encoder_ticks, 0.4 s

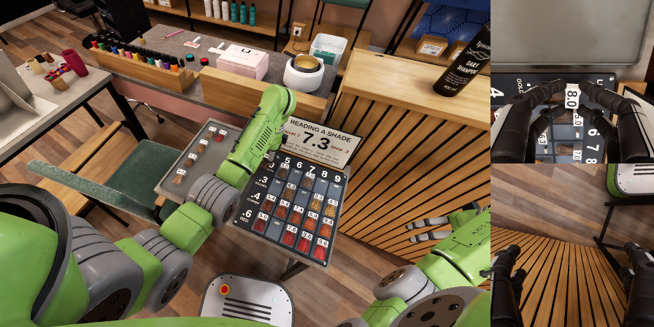R joints 48 -17 79 51 118 150 -20, 357 -505 75, 0 0 -100, 0 100 0, 126, tips 18 -74 147, 18 74 147, -18 74 147, -18 -74 147. L joints -22 16 50 43 125 140 -49, 562 8 64, 0 1 -100, 96 -27 0, 14, tips 19 15 146, 18 -15 147, -18 -15 146, -18 14 146. Torso joints 660. Base. Head 10 56. Camera 103 11 694, 54 10 -83, 18 -98 0
2595,1858,2945,2633,3393,3755,1822,126,18,-74,147,18,74,147,-18,74,147,-18,-74,147,1801,2233,2616,2537,3474,3643,1496,14,19,15,146,18,-15,147,-18,-15,146,-18,14,146,660,0,0,2048,2166,2688

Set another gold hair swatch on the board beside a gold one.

2595,1858,2946,2633,3393,3756,1821,126,18,-74,147,18,74,147,-18,74,147,-18,-74,147,1680,2343,2503,2521,3508,3603,1654,0,19,13,145,18,-12,146,-18,-14,146,-18,12,146,660,0,0,2048,2166,2688
